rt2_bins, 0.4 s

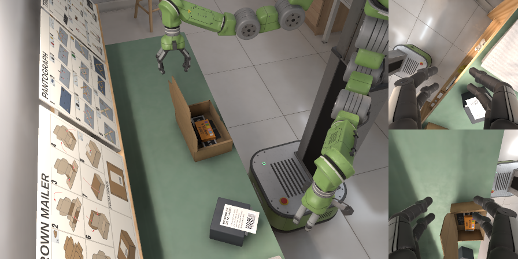R 607 -235 985, 7 17 -98, -99 9 -5, 78, tips 19 -47 146, 18 47 147, -18 47 146, -18 -47 146. L 388 512 953, 0 0 -100, 85 53 0, 59, tips 18 37 146, 18 -37 146, -18 -37 147, -18 37 147. Base. Camera 845 887 1919, -18 -63 -76, -96 29 -1

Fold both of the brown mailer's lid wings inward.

0 129 132 128 128 128 128 131 128 137 128 128 120 128 128 120 128 128 136 128 155 90 132 124 125 114 152 128 124 128 128 134 127 128 134 127 128 122 127 128 128 128
